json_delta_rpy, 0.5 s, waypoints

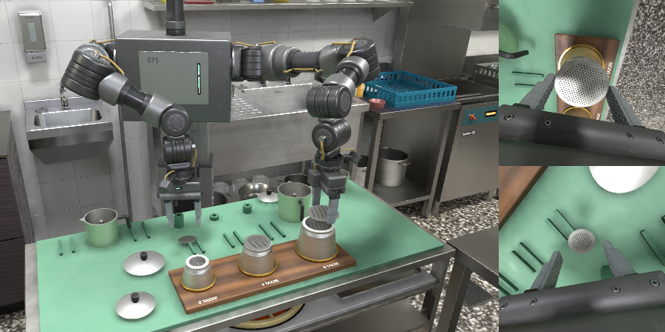R 477 57 72, 16 8 -98, -8 -99 -9, 65. L 543 421 152, 0 0 -100, 97 26 0, 81. Base. Camera 1535 187 727, -91 4 -41, 3 100 3

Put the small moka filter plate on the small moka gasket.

{"right": {"position": {"x": 0.0, "y": 0.7, "z": 0.2}}, "left": {"position": {"x": 4.9, "y": -18.7, "z": 1.4}, "rotation": {"roll": 0.0, "pitch": 0.0, "yaw": -3.5}, "grip": 0.67}}
